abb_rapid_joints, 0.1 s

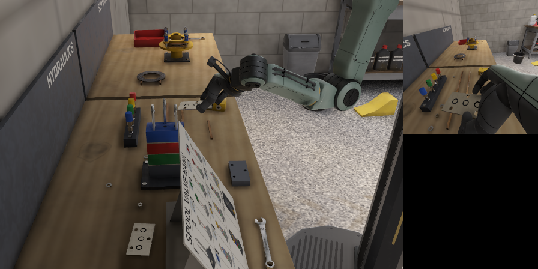R joints -45 7 110 -53 -102 119, 545 199 198, 62 12 -78, 19 -98 0, 30, tips 22 23 132, 22 90 131, 8 54 76, -13 51 67. Torso joints 731. Base. Camera 172 1244 733, 29 -82 -50, -94 -33 1
MoveAbsJ [-45.5,6.7,109.9,-53.2,-102.4,119.2], vmax, fine, tool0;
g_MoveTo 30.1;
Set_thumb [21.5,23.0,132.0];
Set_index [21.6,89.9,131.5];
Set_middle [8.1,54.4,75.9];
Set_ring [-13.4,51.2,67.0];
Set_torso [730.8];
Set_base [0.0,0.0,0.0];

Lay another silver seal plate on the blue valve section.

MoveAbsJ [-46.5,10.9,111.5,-54.3,-103.1,114.4], vmax, fine, tool0;
g_MoveTo 15.1;
Set_thumb [22.9,47.8,124.3];
Set_index [25.7,66.1,122.2];
Set_middle [8.1,54.6,75.9];
Set_ring [-13.4,51.2,66.9];
